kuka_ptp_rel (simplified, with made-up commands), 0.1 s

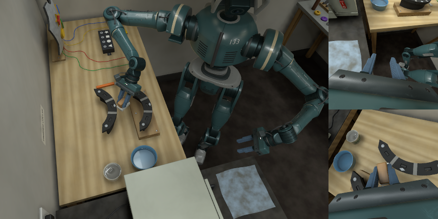R joints 61 82 -76 133 -139 69 77, 427 -345 150, 58 -15 -80, -28 -96 -2, 24. L joints 12 64 -19 111 -80 66 -56, 411 241 125, 18 -69 -70, -97 -24 -1, 40. Torso joints 475. Base. Camera 1047 52 1139, -55 -16 -82, -36 93 6

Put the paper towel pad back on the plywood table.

R: PTP_REL {A1 0.05, A2 0.07, A3 0.04, A4 0.40, A5 -0.11, A6 0.29, A7 0.21}
R: GRIP(0.3)
L: PTP_REL {A1 -0.50, A2 0.33, A3 0.35, A4 0.18, A5 0.31, A6 -0.25, A7 -0.24}
SET_base({forward 17.6, left -12.1, turn_left 0.96})
